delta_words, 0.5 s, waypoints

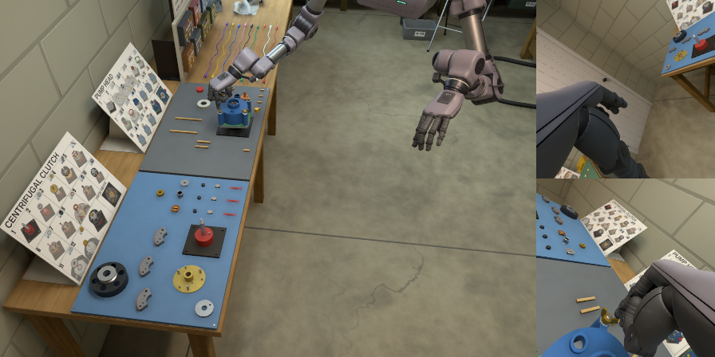R -207 1076 1511, -25 96 -16, -80 -29 -52, 0, tips 21 43 81, 20 44 123, 5 43 74, -11 40 66, -27 38 60. L 451 806 972, 0 94 -33, 77 21 61, 96, tips 15 12 123, 26 -105 124, 5 -106 125, -16 -106 122, -40 -102 103. Base. Camera 1213, 0 70 71, 100 0 0

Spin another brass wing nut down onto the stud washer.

R right 22 down 12 away 4 tipaway 0t501500500i500503501m500500500r500500500l500500500 L right 0 B500500500
